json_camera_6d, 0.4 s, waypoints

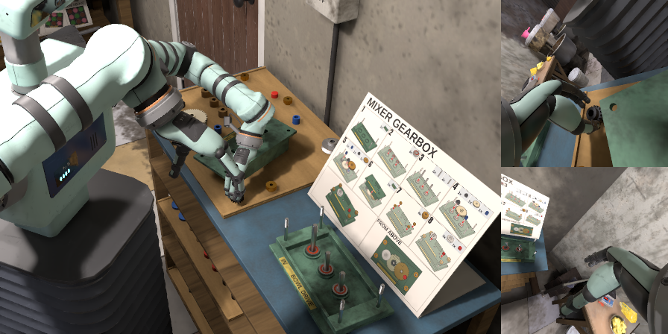R -62 19 797, 0 76 65, 93 24 -28, 81, tips 13 -10 103, 18 89 104, 3 90 105. L -35 55 1418, 0 76 66, 38 -61 70, 35, tips 13 -16 105, 20 -63 106, 5 -63 105. Base. Camera 1848, 0 -76 -65
{"right": {"position": [-0.062, 0.019, 0.797], "rotation": [0.373, -0.606, 0.702, 0.928, 0.244, -0.282], "gripper": 0.081, "thumb": [0.013, -0.010, 0.103], "index": [0.018, 0.089, 0.104], "middle": [0.003, 0.090, 0.105]}, "left": {"position": [-0.035, 0.055, 1.418], "rotation": [-0.926, -0.247, 0.286, 0.378, -0.607, 0.699], "gripper": 0.035, "thumb": [0.013, -0.016, 0.105], "index": [0.020, -0.063, 0.106], "middle": [0.005, -0.063, 0.105]}, "base": [0.000, 0.000, 0.000]}

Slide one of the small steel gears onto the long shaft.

{"right": {"position": [-0.062, 0.020, 0.797], "rotation": [0.373, -0.606, 0.703, 0.928, 0.244, -0.282], "gripper": 0.081, "thumb": [0.013, -0.010, 0.103], "index": [0.018, 0.089, 0.104], "middle": [0.003, 0.090, 0.105]}, "left": {"position": [-0.034, 0.060, 1.423], "rotation": [-0.926, -0.246, 0.286, 0.377, -0.609, 0.698], "gripper": 0.036, "thumb": [0.013, -0.015, 0.105], "index": [0.020, -0.063, 0.106], "middle": [0.005, -0.064, 0.105]}, "base": [0.000, 0.000, 0.000]}
